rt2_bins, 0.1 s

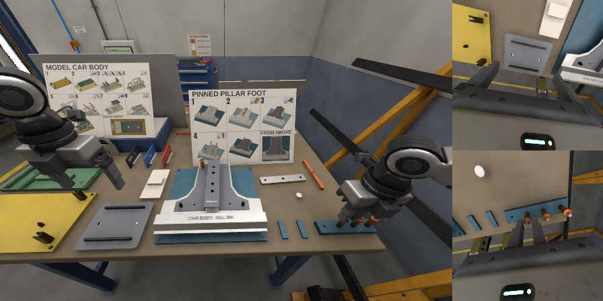R 321 -316 69, 0 0 -100, 3 -100 0, 18. L 350 310 166, 0 0 -100, 0 -100 0, 110. Base. Head 0 39. Camera 126 0 447, 78 0 -63, 0 -100 0

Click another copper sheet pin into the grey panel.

0 128 128 128 128 128 128 254 128 128 128 128 128 128 0 128 128 128 128 128
